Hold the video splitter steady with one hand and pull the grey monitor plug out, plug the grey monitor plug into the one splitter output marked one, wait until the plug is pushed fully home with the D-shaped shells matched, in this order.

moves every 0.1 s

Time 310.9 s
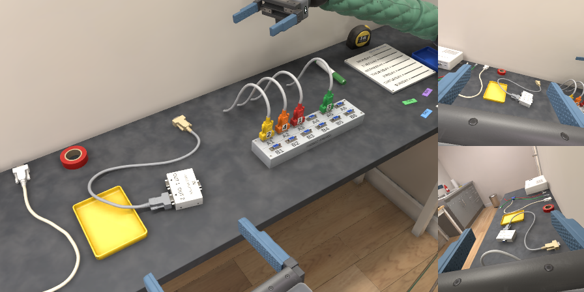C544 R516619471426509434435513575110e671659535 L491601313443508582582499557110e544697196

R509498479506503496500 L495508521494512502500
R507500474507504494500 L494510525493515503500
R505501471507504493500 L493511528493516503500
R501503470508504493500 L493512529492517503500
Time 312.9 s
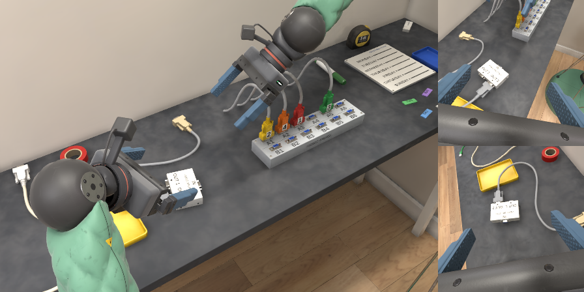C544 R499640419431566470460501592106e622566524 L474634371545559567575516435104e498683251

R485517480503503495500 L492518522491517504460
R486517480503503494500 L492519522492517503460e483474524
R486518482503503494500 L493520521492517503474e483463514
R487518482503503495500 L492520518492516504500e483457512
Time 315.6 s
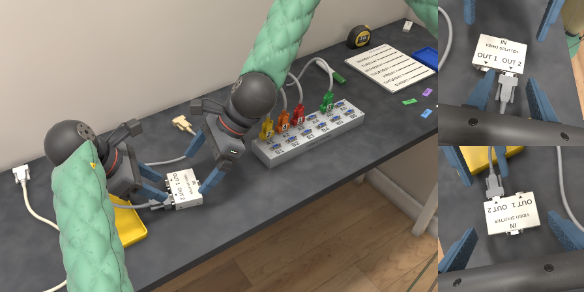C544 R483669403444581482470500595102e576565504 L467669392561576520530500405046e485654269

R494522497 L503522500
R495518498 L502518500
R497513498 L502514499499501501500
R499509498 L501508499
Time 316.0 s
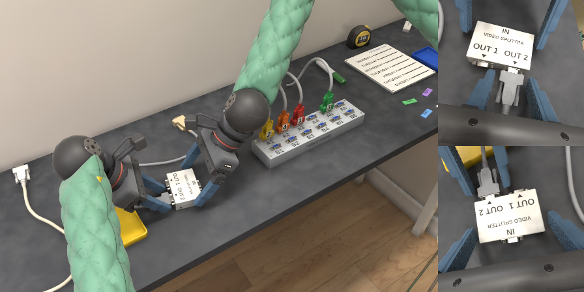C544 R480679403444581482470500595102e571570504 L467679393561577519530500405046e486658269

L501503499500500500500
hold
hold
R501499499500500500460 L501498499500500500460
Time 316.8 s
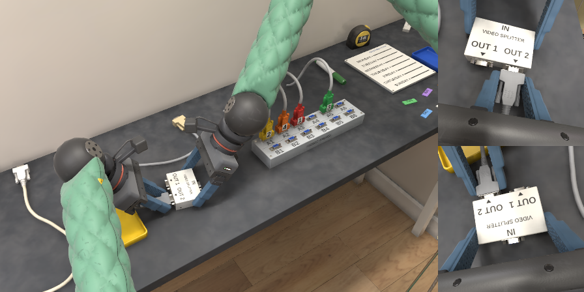C544 R480680403444581482470500595089e570571504 L467680393561577519530499405033e486659269

R501499499500501500490 L501498499500500500490
R501499499500500500490 L501498499500500500490
hold
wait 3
L499498498
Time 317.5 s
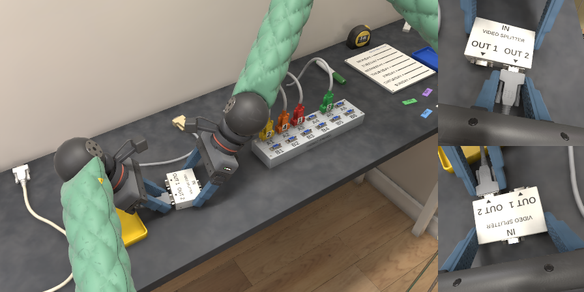C544 R480680403444581482470500595089e570572504 L467680393561577519530499405033e486659269

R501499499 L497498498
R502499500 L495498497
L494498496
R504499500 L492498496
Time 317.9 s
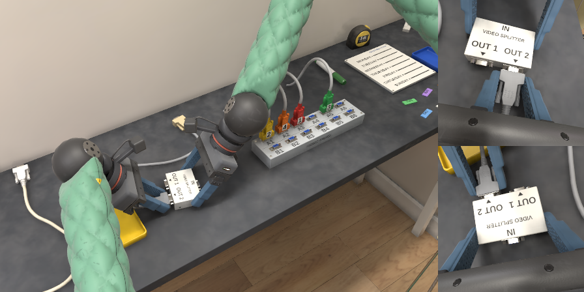C544 R479680403444581482471500596089e570572504 L467680393562576519530499405033e486659269

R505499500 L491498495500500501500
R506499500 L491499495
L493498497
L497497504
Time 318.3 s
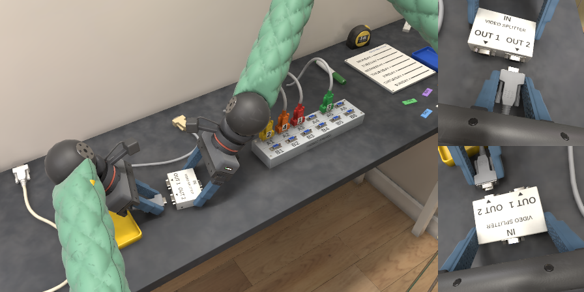C544 R480680403444581482470500595089e570572504 L464680391562577519530499405033e486658270

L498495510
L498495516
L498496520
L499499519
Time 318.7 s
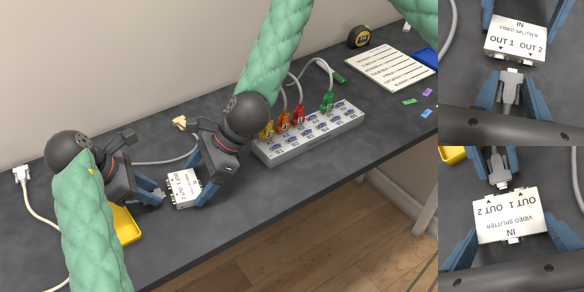C544 R480680403444581482470500595089e570572504 L462679396562576519530499405034e485657276

L501501515
L502502508500500501490
L503502504500500501477
L502502502
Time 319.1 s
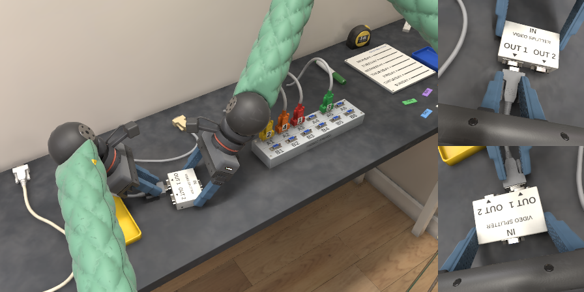C544 R480680403444581482470500595089e570572504 L462679402561577518530499404023e484657280

hold
hold
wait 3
L502501499500500500533
L502500499
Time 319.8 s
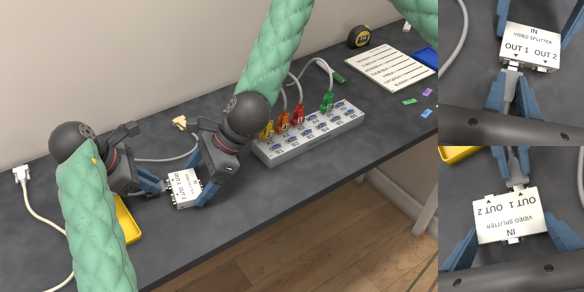C544 R481680403445581482470500595089e570572504 L462679402561577519529499404017e484657281

L502498499
L502496500
L501493499
L501492499
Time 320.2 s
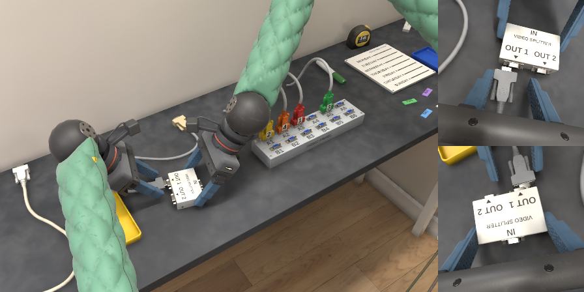C544 R481680403445581483470500595089e570571504 L463678403561577518529499404050e484657281

hold
hold
hold
L502499503499497504500
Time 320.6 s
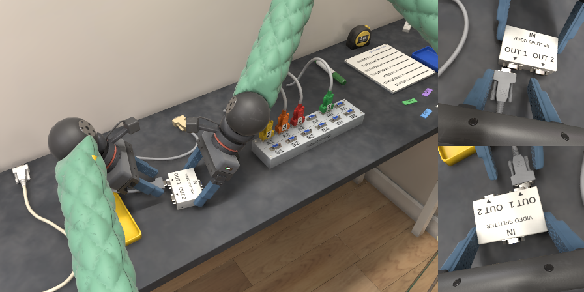C544 R481680403445581483470500595089e570571504 L463677403561577518530499404050e484656281

L503500506498495509500
L504503506497496512500
L503507503497498511500
L502509501498500507500
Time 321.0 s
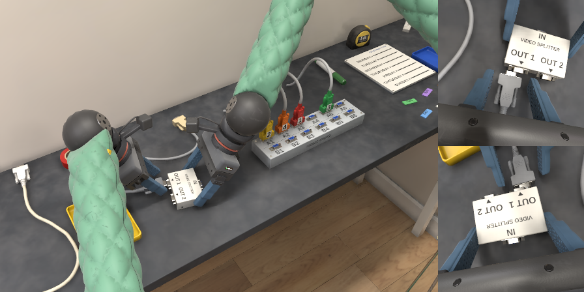C544 R480680403444581482470500595089e570572504 L464679405549585518534500406050e484653280

L501508499
hold
L501500499
L501499500500500500460
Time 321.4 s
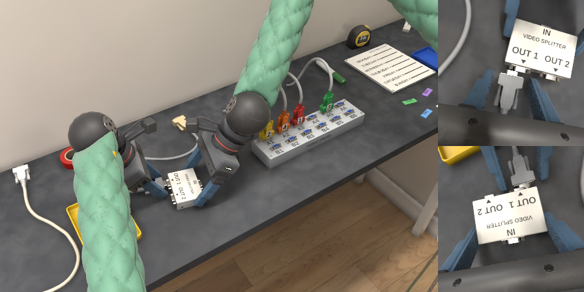C544 R480680403445581483470500595089e570571504 L464681405547587517534500406050e484654279

L501499499500500500460
L501498499500500500460
L500498499500500500490
L501498499500500500490
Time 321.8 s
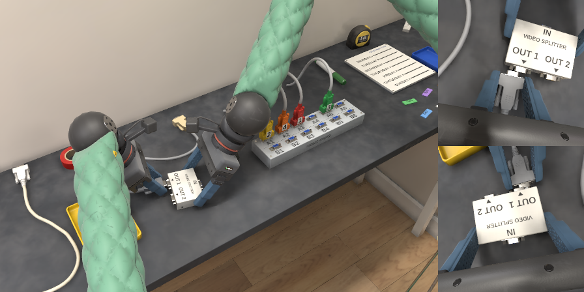C544 R480680403444581482470500595089e570571504 L463681405547587517534500406033e484654280

L501498499500500500490
hold
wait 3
L500498498
L499497497500501500500
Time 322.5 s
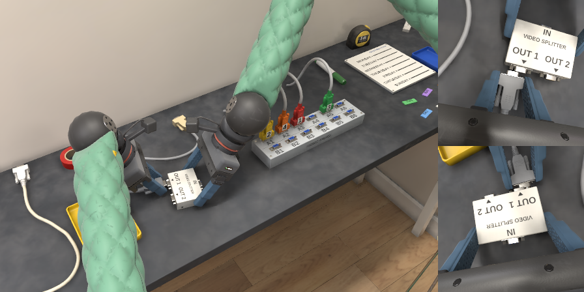C544 R480680403444581482470500595089e570571504 L463681405547587517534500406033e484654280

L499495495500502500500
L500495494501503500500
L502496494
L503497495500501500500
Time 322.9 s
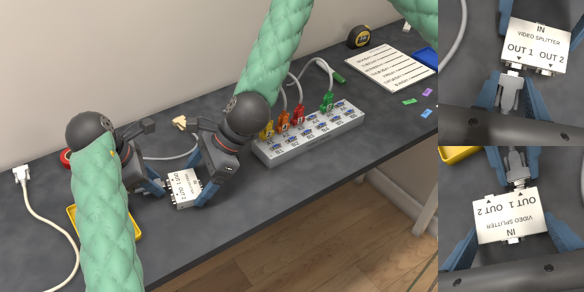C544 R480680403444581482470500595089e570571504 L463680403548586516531500405033e484653279

hold
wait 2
L501498499
hold
L502498500e499498505
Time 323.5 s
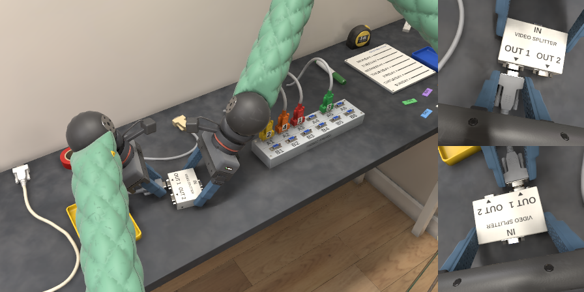C544 R480680403444581482470500595089e570571504 L464680403548586516531500405033e484653278

L503498500
L504498500
R500498499 L505498500
R498498498 L505498500
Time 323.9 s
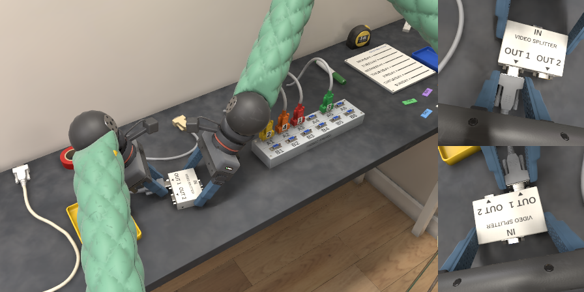C544 R481680403445581482470500595089e570571504 L465680403547587516531500405033e483652278

R497499498 L506498501
R495499498 L508498501
R494498498 L509498502
R493498497 L510498502
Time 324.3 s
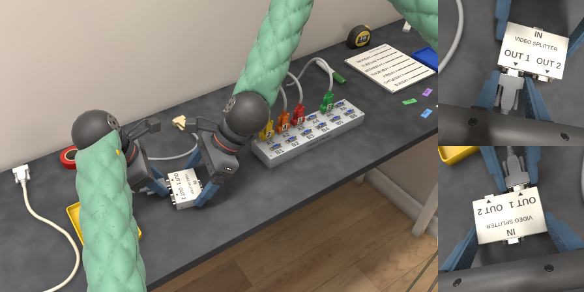C544 R480680403445582483471501596089e570571503 L465680403546587516532500405033e483652278

R493499497 L510498502
L509498502
L509498502501501498500
R496498499 L506499501
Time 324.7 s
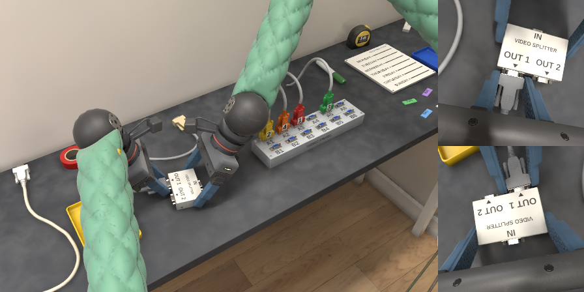C544 R480680402445582483471500596090e570571503 L466680403546587515531500405033e483652278

R498498500 L504499500
R500499500 L501499499
R501498500 L500499499
R502499500
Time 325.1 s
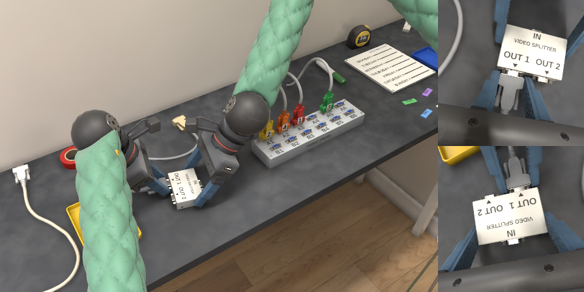C544 R480680403445581482470500595089e570571504 L466680404548586516531500405033e484652278

hold
hold
R501499499500500500500 L501499499500500500500
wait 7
R501499499500500500514 L501498499500500500515
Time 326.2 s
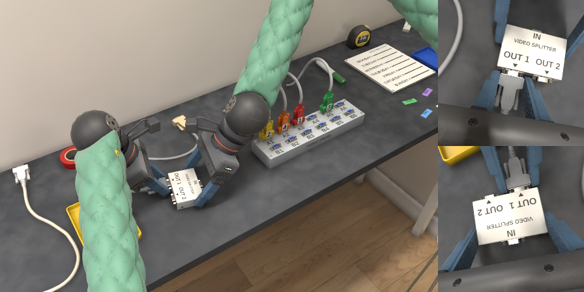C544 R480680403445581482470500595089e570571504 L466680404548586516531500405033e484652278

R501499499500500500512 L501498499500500500509
hold
hold
hold
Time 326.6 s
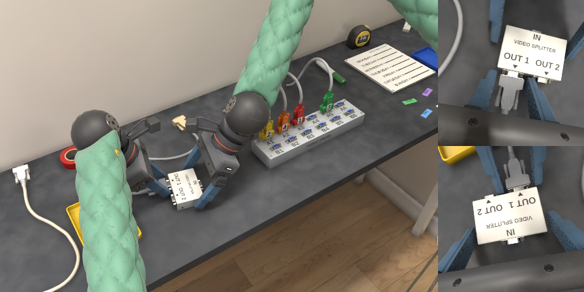C544 R480681403445582482470500595101e570571504 L466680404548586516531500405042e484652278

hold
R501497499
R501493500 L500494499
R502488500500501501500 L499487499500500501500
R504479500 L499476498
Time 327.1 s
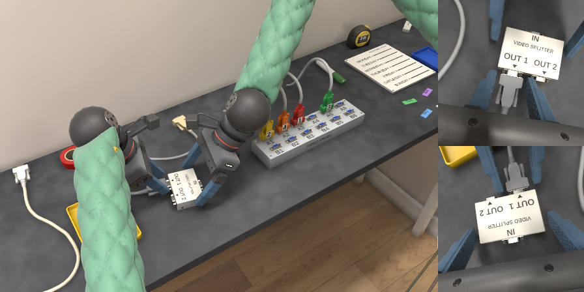C544 R481678403444581482470500595101e572570504 L466678404548586516531500405042e483651278

R507472501 L499467498
R511467502 L498461498
R514465503 L496457498
R517465504 L495456498e497473508
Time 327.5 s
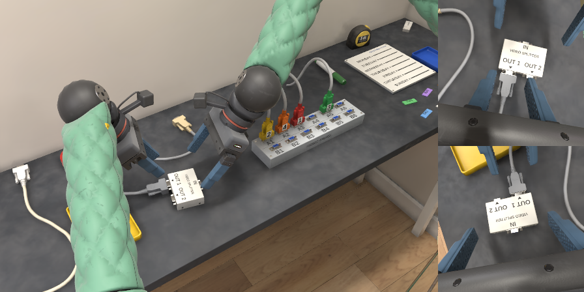C544 R485664404444581482471500596101e580563505 L464661403548587516531500405042e482644280

R517468504500500500508 L495459498500500500540e497463505
R516472503 L496463498500500500540e498468505
R514480502 L497472497500500500540e499481506
R507490501 L499486498500500500540
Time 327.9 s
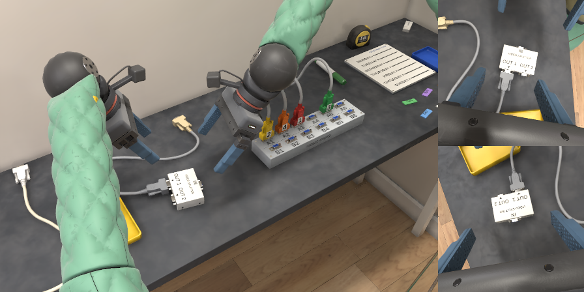C544 R492654406444581482471500596109e590558508 L462648402548587515531500405081e481631280

R502495500 L499493499500500500538
hold
L501499499
hold
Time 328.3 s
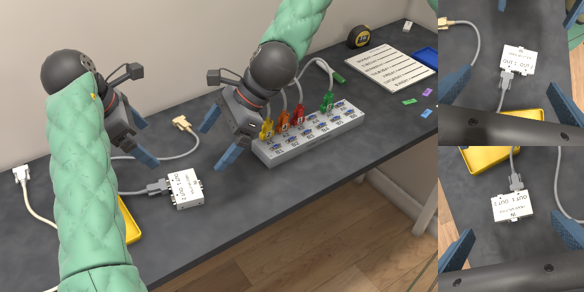C544 R491654406444581482471500596109e591557508 L462647403548587515531500405110e481630280

hold
hold
hold
hold
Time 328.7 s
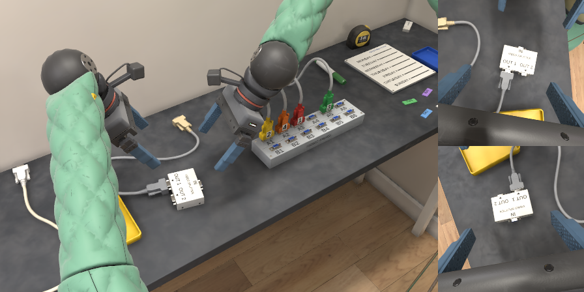C544 R492654406444581482471500596109e591557508 L462647403548587515531500405110e481630280

hold
hold
hold
hold
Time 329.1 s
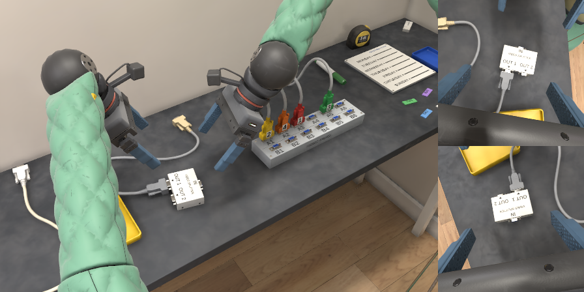C544 R492654406444581482471500596109e591557508 L462647403548587515531500405110e481630280

hold
hold
hold
hold
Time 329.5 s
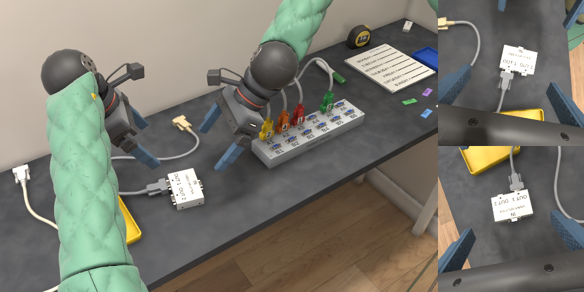C544 R491654406444581482471500596109e591557508 L462647403548587515531500405110e481630280

hold
hold
hold
hold
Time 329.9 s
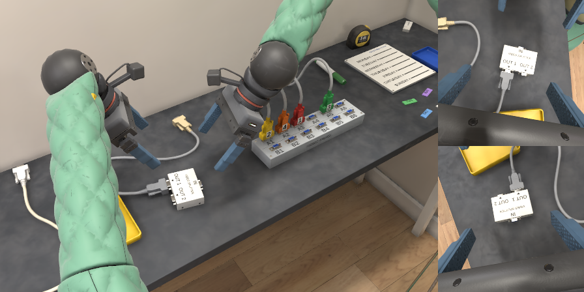C544 R491654406444581482471500596109e591557508 L462647403548587515531500405110e481630280

done
